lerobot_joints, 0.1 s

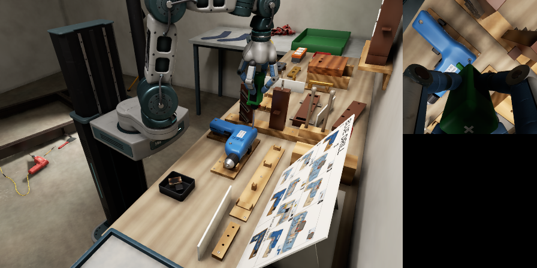R joints 11 -67 4 99 -2 78 54, 410 251 240, 0 1 -100, 100 7 0, 34, tips 0 -27 156, 26 0 156, 0 26 157, -27 0 156. Torso joints 575. Base. Camera 802 -539 624, -53 65 -55, 79 61 -3
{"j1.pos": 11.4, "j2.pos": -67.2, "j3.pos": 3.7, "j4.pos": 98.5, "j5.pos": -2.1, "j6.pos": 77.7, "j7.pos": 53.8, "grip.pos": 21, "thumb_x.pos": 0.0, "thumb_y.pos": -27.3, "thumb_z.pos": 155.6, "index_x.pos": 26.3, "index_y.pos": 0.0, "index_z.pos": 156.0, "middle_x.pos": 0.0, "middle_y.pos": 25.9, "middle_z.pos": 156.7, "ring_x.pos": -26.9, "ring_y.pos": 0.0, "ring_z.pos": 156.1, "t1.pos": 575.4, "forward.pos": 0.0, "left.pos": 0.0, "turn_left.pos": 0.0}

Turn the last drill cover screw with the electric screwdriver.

{"j1.pos": 11.5, "j2.pos": -67.2, "j3.pos": 4.3, "j4.pos": 99.2, "j5.pos": -2.2, "j6.pos": 76.8, "j7.pos": 53.7, "grip.pos": 12, "thumb_x.pos": 0.0, "thumb_y.pos": 10.5, "thumb_z.pos": 130.8, "index_x.pos": -25.3, "index_y.pos": 0.0, "index_z.pos": 111.1, "middle_x.pos": 0.0, "middle_y.pos": -27.5, "middle_z.pos": 108.6, "ring_x.pos": 25.7, "ring_y.pos": 0.0, "ring_z.pos": 110.2, "t1.pos": 574.7, "forward.pos": 0.1, "left.pos": 0.0, "turn_left.pos": 0.0}
